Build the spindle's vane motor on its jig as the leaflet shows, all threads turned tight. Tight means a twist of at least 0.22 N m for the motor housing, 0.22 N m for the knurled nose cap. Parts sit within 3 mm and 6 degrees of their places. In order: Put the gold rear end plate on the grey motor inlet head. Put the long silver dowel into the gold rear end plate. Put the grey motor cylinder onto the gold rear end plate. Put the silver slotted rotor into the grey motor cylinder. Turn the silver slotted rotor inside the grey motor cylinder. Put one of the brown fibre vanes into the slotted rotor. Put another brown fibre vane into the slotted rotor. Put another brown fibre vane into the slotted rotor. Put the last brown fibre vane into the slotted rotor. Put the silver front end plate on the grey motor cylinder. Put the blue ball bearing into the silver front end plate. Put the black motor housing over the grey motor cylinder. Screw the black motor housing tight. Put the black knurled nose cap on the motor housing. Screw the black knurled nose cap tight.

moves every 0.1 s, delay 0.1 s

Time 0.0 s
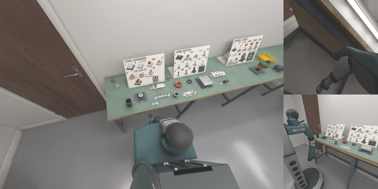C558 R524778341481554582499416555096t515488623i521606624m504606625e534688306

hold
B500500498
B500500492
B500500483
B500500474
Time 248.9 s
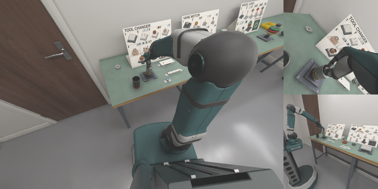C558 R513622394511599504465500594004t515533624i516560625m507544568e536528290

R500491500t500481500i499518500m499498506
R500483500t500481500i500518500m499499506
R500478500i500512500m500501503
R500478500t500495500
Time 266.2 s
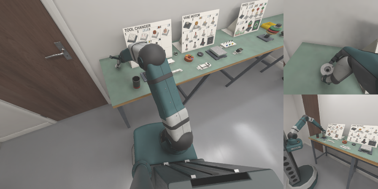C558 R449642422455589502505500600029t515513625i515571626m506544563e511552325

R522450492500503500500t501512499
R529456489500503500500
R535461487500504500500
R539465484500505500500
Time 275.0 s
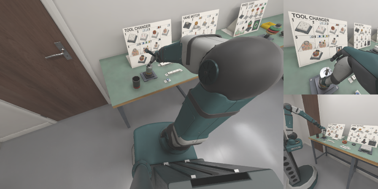C558 R517614396456587521544500590045t515506625i515588625m506544574e539526281

hold
R500500500
hold
hold
R518493492500504500500t499510500i500487501
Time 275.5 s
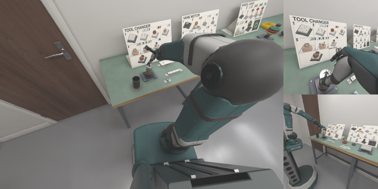C558 R517613396456587521544500590045t515506625i515588625m506544574e539526281

R536487484500508500500
R548493478500510499500t500509500i500489500
R551507477500511499500t500503500i500498500
R550518479499512499500t501501499i501494499
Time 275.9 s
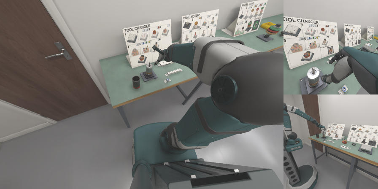C558 R533611388460587527556500583028t515516625i515575626m506544574e540525270

R550523479499512499500t500501500i500499500
R548530479499512499500t500504500
R544536481499511499500t500503500i500498500
R535544485499509499500t500503500i500501500
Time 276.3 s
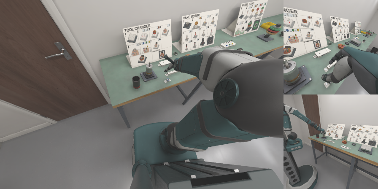C558 R550621381464588532567500574025t515518625i515573626m506544574e540525269

R526548490500506499500i500501500
R514539496i500501500
R504526500
R500512501
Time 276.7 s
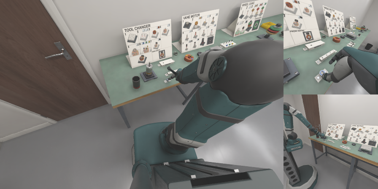C558 R558637378467588534572500569024t515520625i515574626m506544574e542526280

R500504501
hold
hold
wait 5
R498506502500499500500
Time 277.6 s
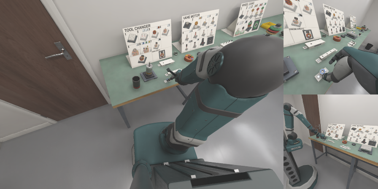C558 R558639378467588534572500570024t515520625i515574626m506544574e543527284

R495512504500498500500
R494515506499498500500
R494514506500498500500
R495512504
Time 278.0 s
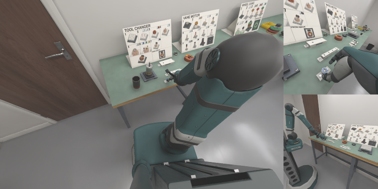C558 R556644380466588533570500571024t515520625i515574626m506544574e544528290

R497509503500499500500
hold
hold
hold
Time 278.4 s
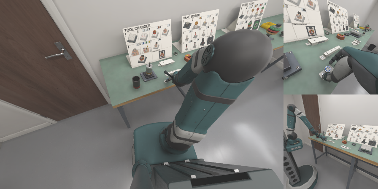C558 R555647381466588532569500572024t515520625i515574626m506544574e545529293

Rt500506500i500495500
hold
Rt500506500i500494500
Rt500505500i500494500
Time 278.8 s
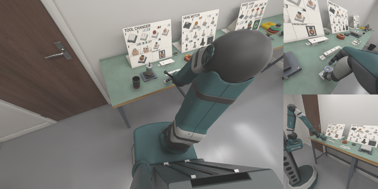C558 R555647381466588532569500572017t515525625i515569626m506544574e545529293

Rt500505500i500494500
Rt500500499i500494500
R500500500t500499500i500494500
Ri501494500
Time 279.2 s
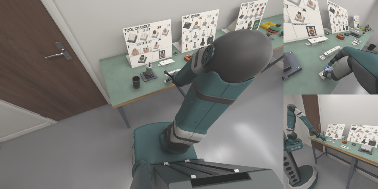C558 R555647381466588532569500572011t515527624i515562626m506544574e545529293

Rt500502499i500498499
Rt501508498i501496498m500500499
Rt501511497i501494497m500500497
Ri501493498
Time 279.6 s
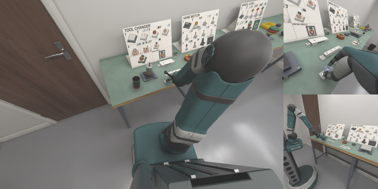C558 R555647381466588532569500572009t516528624i516560625m506544573e545529293

Rt500508499m500500497
Rt500507499i501492498m500500497
Rm500500497
Rm500500497
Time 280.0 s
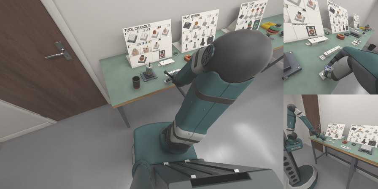C558 R555647381466588532569500572009t515528624i516560625m506544568e545529293

hold
R500494500t501508498i501493498m500500497
R500483500
R496468501500499500500m500500497
R491455503500497500500
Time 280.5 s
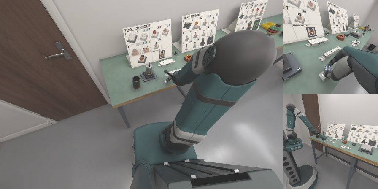C558 R555644381466588532569500572009t515528624i516560625m507544566e544528290

R483450507500495500500
R475452510500494500500m500501499
R469456513500492500500
R463460514500491500500
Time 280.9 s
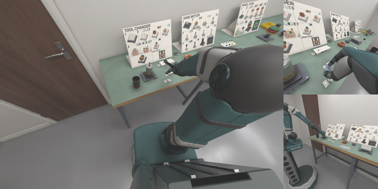C558 R547623384464588530564500577009t515528624i516560625m507545563e540525273

R458464516500490500500
R454469517500489501500
R451478518500489501500
R449488519500489501500
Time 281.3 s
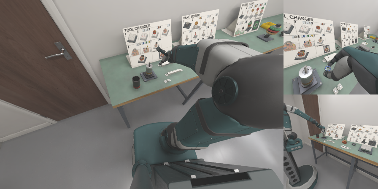C558 R530608391460588524552500585009t515528624i516560625m507545563e540525273

R458501515500491500500
R475514508500495500500
R490516502
R497510500
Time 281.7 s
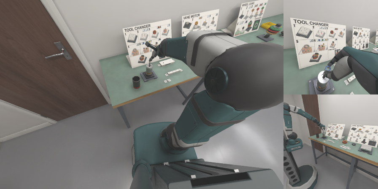C558 R517609395458589520543500590009t515528624i516560625m507545563e539526278

hold
hold
hold
hold
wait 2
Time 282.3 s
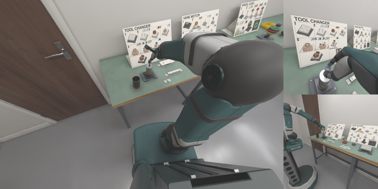C558 R517612395457588520543500590009t515528624i516560625m507545563e539526280

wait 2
R500503500501500500500
R499505499502500501500
hold
R500502500501500500500
R501502500
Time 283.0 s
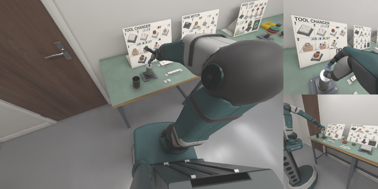C558 R516613395457588522543499590009t515528624i516560625m507545563e539526280

R500504500
R500505500
R500506500
R500507500
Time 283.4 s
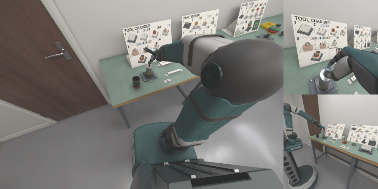C558 R516615395457588522543499590009t515528624i516560625m507545563e538526281

R500508500
R500509500
R500509500
R500510500
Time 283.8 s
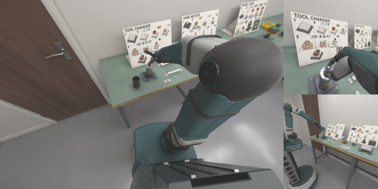C558 R516618395457588522543499590009t515528624i516560625m507545563e538526283

R500510500
R500506500
hold
hold
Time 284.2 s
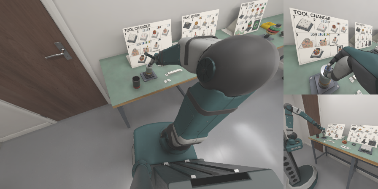C558 R516621395457588522543499590009t516529624i516561626m507545563e538527285

Rt500505499i500494498
Rt500502500i500498500
Rt500499500i500501500
Rt500497500i500503500
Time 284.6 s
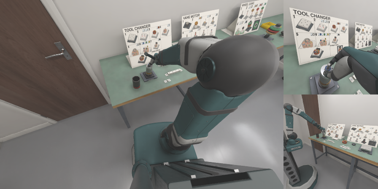C558 R516621395457588522543499590010t516528624i515561626m507545563e538527285

Rt500495500i500505500
Rt499489500i500513500m500498503
Rt499488500i500514499m500499504
Rt498489500i499512499m500499509
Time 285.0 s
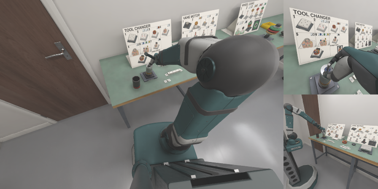C558 R516621395457588522543499590020t516522624i516570626m507544565e538527285

Rt499499500i500502500m500500506
Rt500504500i500497500m500500506
hold
Rt500503500i500498500
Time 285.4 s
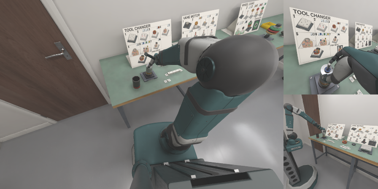C558 R516621395457588522543499590025t515518624i515574625m507543573e538527285

hold
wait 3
R500498500
R500490500
R500481500
